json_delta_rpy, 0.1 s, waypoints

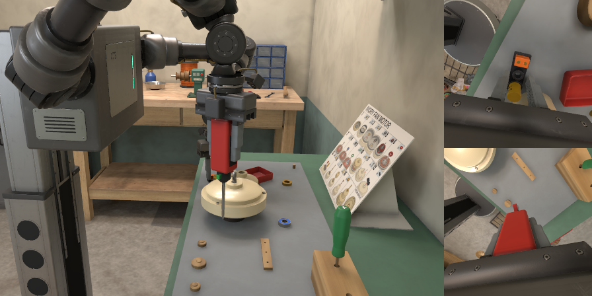R 413 -246 292, 0 0 -100, 87 -50 0, 42. L 350 217 49, 0 0 -100, 92 39 0, 32. Base. Camera 463 -956 539, -7 95 -32, 100 8 2

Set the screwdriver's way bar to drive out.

{"right": {"position": {"x": -17.4, "y": 88.9, "z": -10.0}, "rotation": {"roll": 0.0, "pitch": -0.1, "yaw": -0.2}, "grip": 0.27}, "left": {"position": {"x": 12.4, "y": -29.1, "z": 70.0}, "rotation": {"roll": -5.3, "pitch": -0.2, "yaw": -5.8}, "grip": 0.23}, "base": {"forward": -0.1, "left": 0.0, "turn_left": 0.0}}
